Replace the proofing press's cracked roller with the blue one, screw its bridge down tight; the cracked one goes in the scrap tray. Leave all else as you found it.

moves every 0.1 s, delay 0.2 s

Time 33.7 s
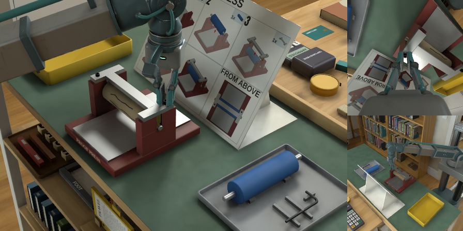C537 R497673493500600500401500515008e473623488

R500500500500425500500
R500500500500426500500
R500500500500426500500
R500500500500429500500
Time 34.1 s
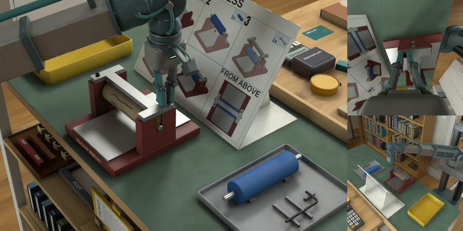C537 R497673493500600500423500437008e473623488

R500500500500448500500
R500500500500471500510
R500500500500489500508
hold
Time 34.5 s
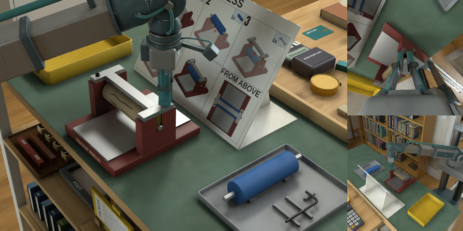C537 R497673493500600500489500401008e473623488

hold
hold
hold
hold
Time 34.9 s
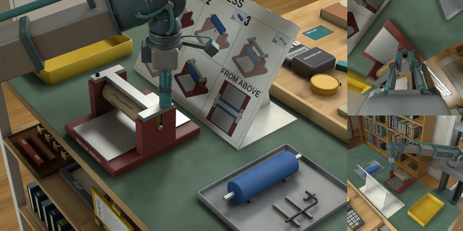C537 R497673493500600500499500400016e473623488

hold
R500500500500523500500
R500500500500546500500
R500500500500565500500
R500500500500572500500
R500500500500574500500
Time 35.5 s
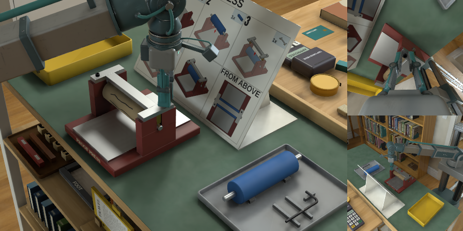C537 R497673493500600500470500404016e473623488

R500500500500575500500
R500500500500575500500
R500500500500575500500
R500500500500574500500
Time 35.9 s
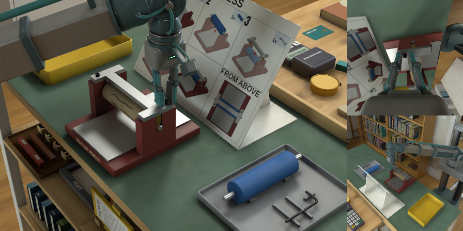C537 R497673493500600500410500457016e473623488

R500500500500574500500
R500500500500574500500
R500500500500575500500
R500500500500575500500
